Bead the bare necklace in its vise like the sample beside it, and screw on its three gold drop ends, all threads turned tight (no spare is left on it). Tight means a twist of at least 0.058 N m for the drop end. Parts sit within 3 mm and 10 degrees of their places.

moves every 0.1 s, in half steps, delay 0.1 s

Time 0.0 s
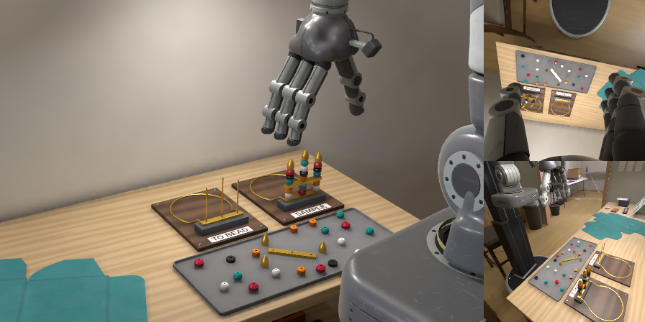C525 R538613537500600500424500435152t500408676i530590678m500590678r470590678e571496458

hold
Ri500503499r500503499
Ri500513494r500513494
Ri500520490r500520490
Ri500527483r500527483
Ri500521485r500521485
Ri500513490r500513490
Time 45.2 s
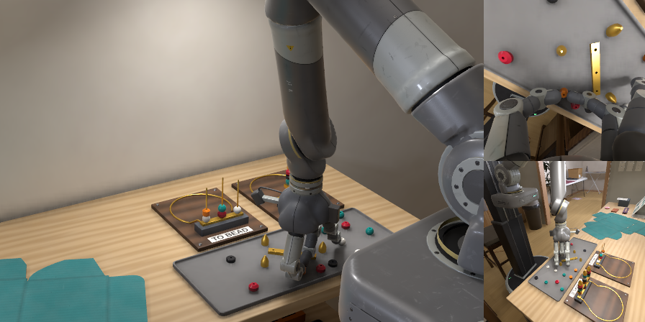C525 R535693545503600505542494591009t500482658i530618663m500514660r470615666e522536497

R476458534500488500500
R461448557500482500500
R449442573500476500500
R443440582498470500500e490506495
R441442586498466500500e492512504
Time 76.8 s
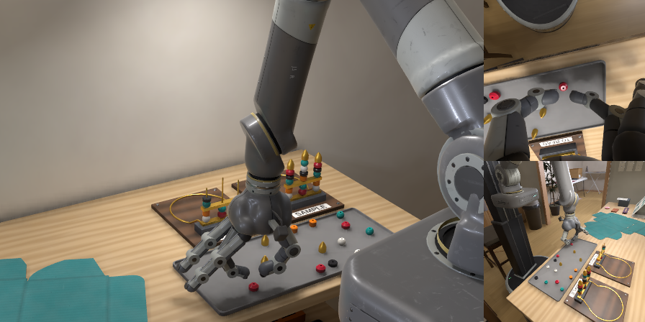C525 R512689530495600499405495470018t500478658i530624657m500519661r470625657e536528500

R500528500
R500528500
R500518500
R500510500
hold
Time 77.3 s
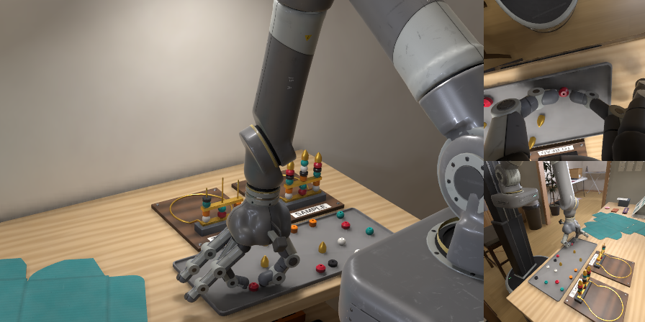C525 R512695530495600499405495470018t500478658i530624657m500519661r470625657e535533504

R500502500
hold
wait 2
Rt500505500m500494500
hold
Rt500505500m500494500
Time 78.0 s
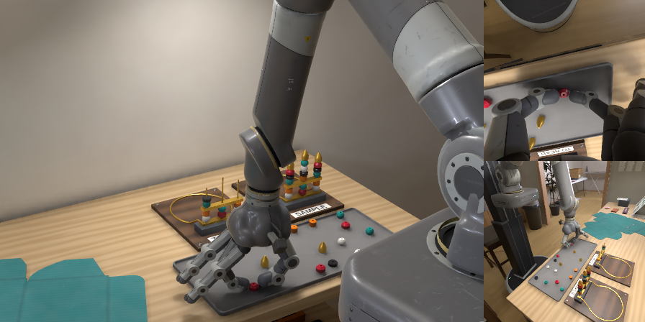C525 R512695530495600499405495470011t500481658i530624657m500515661r470625657e535533504

Rt500501500m500498500
Rt500500499i500498502m500497498r500498502
Ri500495504r500495504
Rr500494505
Rr500494505
R500494502i500496503
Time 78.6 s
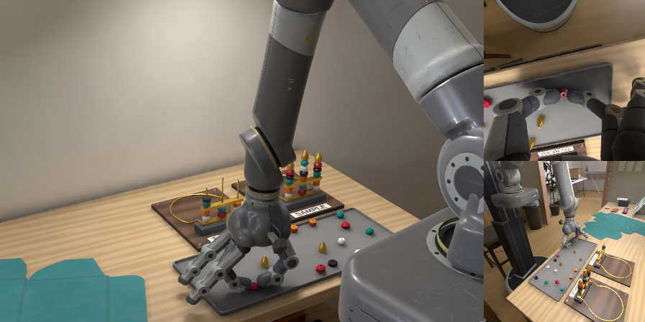C525 R512695530495600499405495470010t500481658i530619661m500514660r470620661e535533504

R498482502500502500500
R493468514500508500500
R482456537500516500500
R470448562500528500500t500501499i500499501r500499501
R461442581500540500500
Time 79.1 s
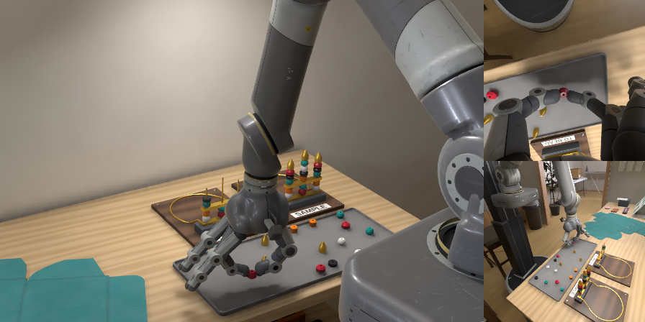C525 R509687536495600499402495479010t500481658i530616664m500514660r470617664e535528499

R456440589498548500500
R454442593498552500500e465512484
R454444595500554498500r500501499e461520490
R452446595502552500500e468528500
R456452591502546500500
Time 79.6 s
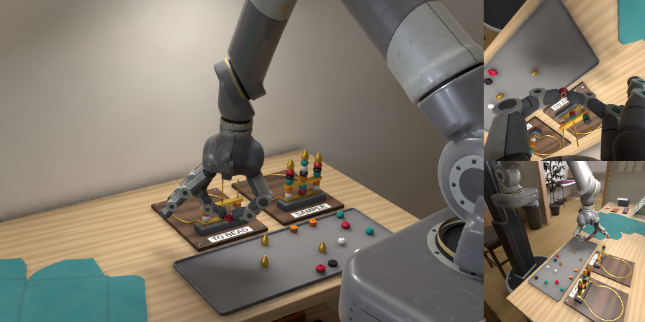C525 R497670562495600501404495527010t500481658i530616664m500514660r470616664e527532497

R461460583500536500500m500499499r500499501
R468474564500524500500
R479492541502514500500
R489500523502508502500t500502499m500498499r500501499
hold
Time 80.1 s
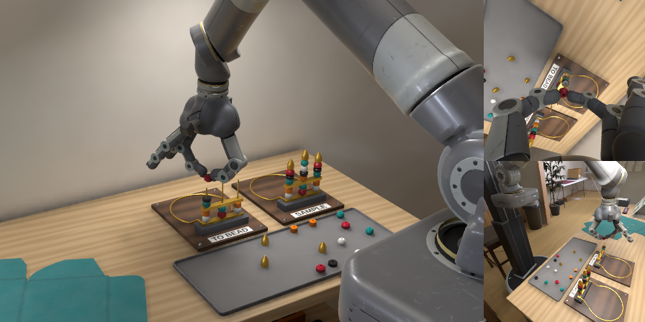C525 R488663579496600502414496551010t500481658i530616664m500514660r470616665e522541501

hold
Rr500499500
hold
R500506500i500499501m500497499r500498502
R500518500i500497502r500497502
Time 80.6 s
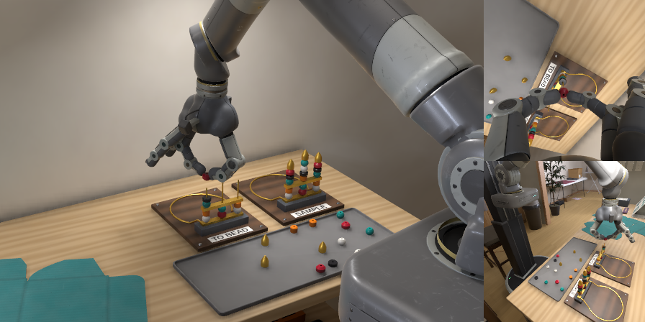C525 R488663580495600503415495552010t500481658i530616664m500514660r470615664e522541501

R500524500r500496503
R500522500
R500522500i500498501r500498501
R500528500
R500526502
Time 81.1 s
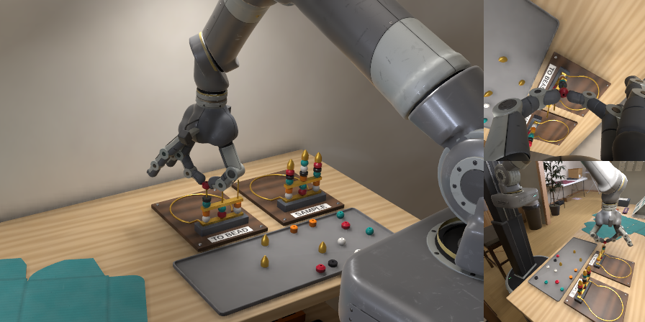C525 R488670580495600503415495552010t500481658i530611667m500514660r470611667e521545503

R502518500
R502508500
R500502500
hold
hold
